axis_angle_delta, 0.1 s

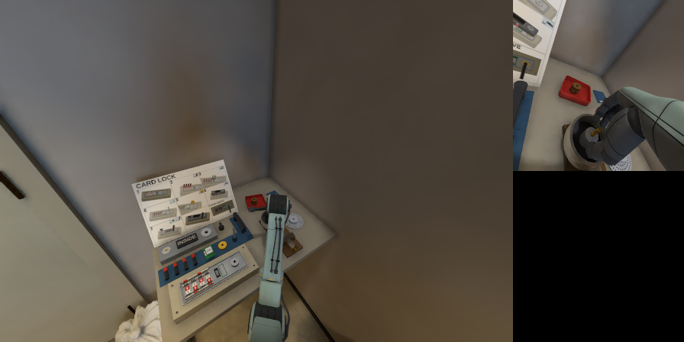R 701 -140 953, 12 -3 -99, 97 -22 12, 41, tips 19 26 149, 31 86 150, 8 87 150, -13 49 79. Base. Camera 119 -9 1591, 84 -8 -54, -10 -100 0

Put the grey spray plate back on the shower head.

position: 0.0 -0.5 3.0; rotation: 0.32 0.95 -0.01 1.3; thumb: 0.0 0.0 0.0; index: 0.0 0.0 0.0; middle: 0.1 -0.1 -0.1; ring: 0.0 0.0 0.0
base: 0.0 0.0 0.0
